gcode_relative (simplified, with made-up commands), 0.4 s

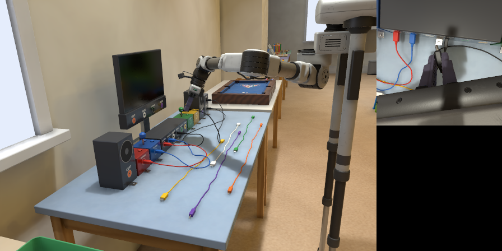R 791 66 171, 40 14 -91, 34 -94 0, 11. Base. Camera 301 1341 500, 34 -89 -29, -94 -34 -6

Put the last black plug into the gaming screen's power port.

G91 G1 X88.3 Y-16.1 Z-8.1 A-0.1 B-0.1 C-12.6 S0.0
